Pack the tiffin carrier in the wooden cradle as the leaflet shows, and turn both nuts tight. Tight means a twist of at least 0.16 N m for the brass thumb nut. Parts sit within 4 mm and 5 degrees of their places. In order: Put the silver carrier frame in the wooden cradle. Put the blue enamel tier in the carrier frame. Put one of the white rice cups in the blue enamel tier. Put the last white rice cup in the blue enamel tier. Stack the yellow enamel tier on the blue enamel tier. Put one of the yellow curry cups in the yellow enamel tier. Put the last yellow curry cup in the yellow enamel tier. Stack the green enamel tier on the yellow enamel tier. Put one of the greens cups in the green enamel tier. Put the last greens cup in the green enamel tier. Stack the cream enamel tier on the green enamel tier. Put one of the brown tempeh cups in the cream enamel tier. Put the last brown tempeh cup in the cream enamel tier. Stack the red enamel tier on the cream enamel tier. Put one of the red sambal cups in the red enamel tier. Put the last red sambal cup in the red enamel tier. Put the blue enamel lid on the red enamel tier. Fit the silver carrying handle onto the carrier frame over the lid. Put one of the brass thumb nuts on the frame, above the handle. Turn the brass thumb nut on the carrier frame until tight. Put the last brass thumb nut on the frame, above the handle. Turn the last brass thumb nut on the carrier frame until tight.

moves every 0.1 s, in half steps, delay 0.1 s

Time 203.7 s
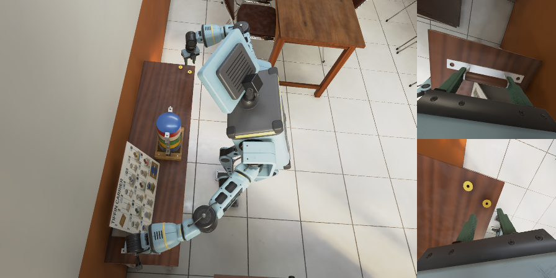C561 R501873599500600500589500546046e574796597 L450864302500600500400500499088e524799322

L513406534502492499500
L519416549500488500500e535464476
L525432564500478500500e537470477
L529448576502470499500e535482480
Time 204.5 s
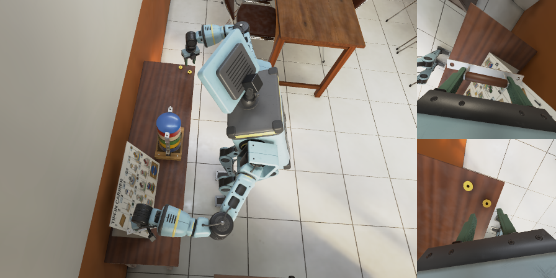C561 R501873599500600500589500546046e574796597 L461839331500600500406500467088e537790314

L536478599502474499500
L536478599502474499500
L536480599502474499500e490488506
L536478599502474499500e484486509
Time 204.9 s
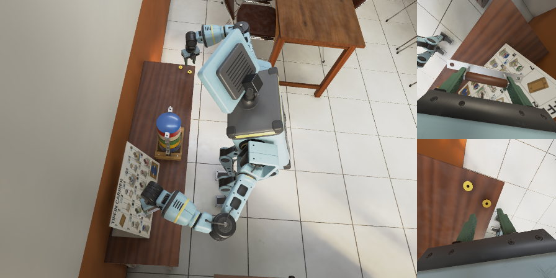C561 R501873599500600500589500546046e574796597 L470834352500600500414500449088e537789314

L532478601502474499500e476488514
L529478601502474499500e466484521
L523478602500474500500e457480529
L519478602502474499500e448480539
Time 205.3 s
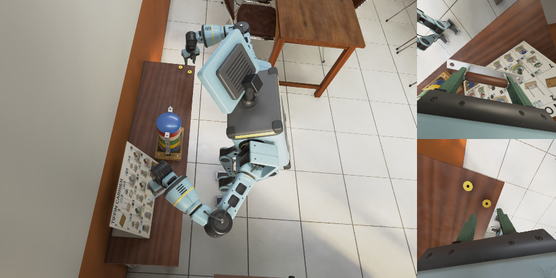C561 R500873599500600500589500546046e574796597 L476830371499600500424499435088e530785318

L513478603502474499500e442480547
L508474603502474499500e442476551
L503478602500474500500e439472562
L496474603500474500500
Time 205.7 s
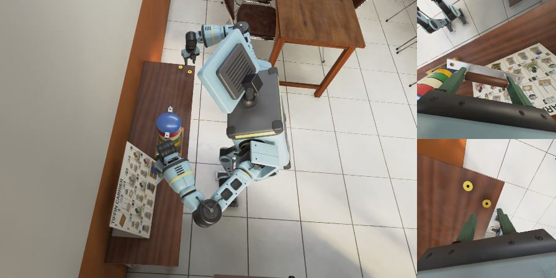C561 R501873599500600500589500546046e574796597 L478825393500600500439500421088e517780330

L494478602500474500500
L494476602500474500500
L493476601500474500500
L491476602503474501500e460472583
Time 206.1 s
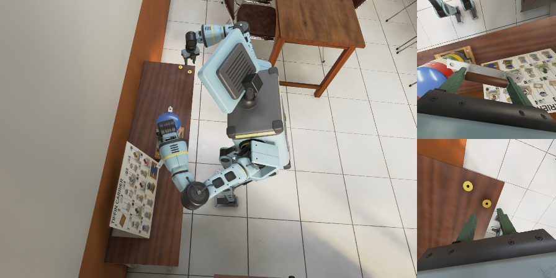C561 R501873599500600500589499546046e574796597 L477820419500600499458499409088e505775347

L491476602503474501500e468466589
L493474601500474500500
L494476602500474500500
L493476601501474502500
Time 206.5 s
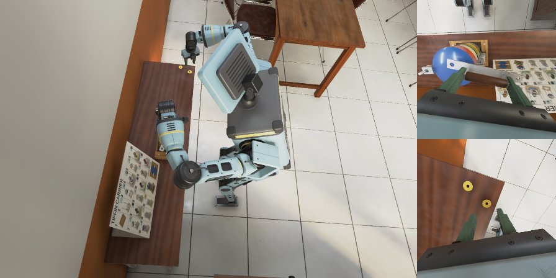C561 R501873599500600500589499546046e574796597 L476815438501600499474500403088e499769367

L494486586501474502500
L496494569501476502500
L496510546500484500500
L496520525500490500500
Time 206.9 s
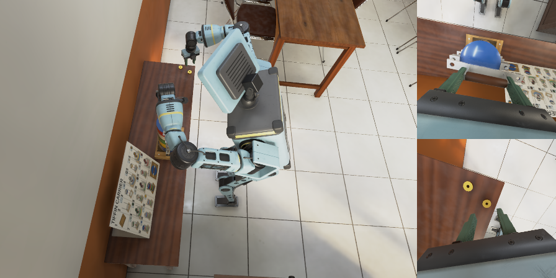C561 R501873600500600500589500546046e574796597 L475814457500600499493499400088e496768383

L499516510
hold
hold
hold
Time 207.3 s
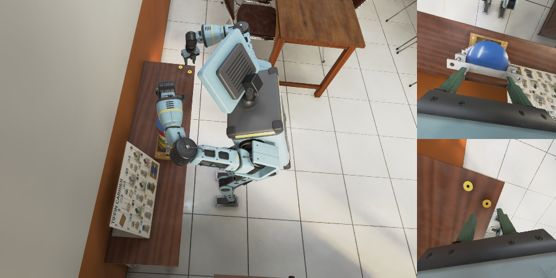C561 R501873599500600500589500546046e574796597 L475816458500600500495500400088e496769384

hold
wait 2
L502508499502500499500e502496495
L506518499e501500490
L506520499e498510492
